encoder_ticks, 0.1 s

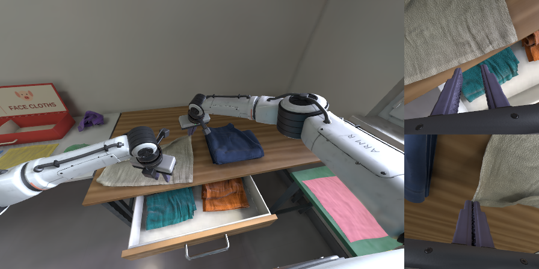R joints 87 12 -105 57 79 -52 -140, 695 -68 895, 45 11 -89, -21 98 2, 2. L joints 71 27 -83 104 62 -90 53, 464 79 882, 21 1 -98, -38 -92 -9, 34. Torso joints 393. Base. Head -12 42. Camera 152 -17 1369, 73 -15 -67, -21 -98 0
3038,2183,857,2692,2946,1451,459,2,2861,2354,1100,3236,2752,1025,2651,34,393,0,0,2048,1912,2525

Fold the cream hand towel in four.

3038,2183,857,2692,2945,1450,460,1,2853,2274,1099,3161,2740,1016,2697,34,393,0,0,2048,1914,2524
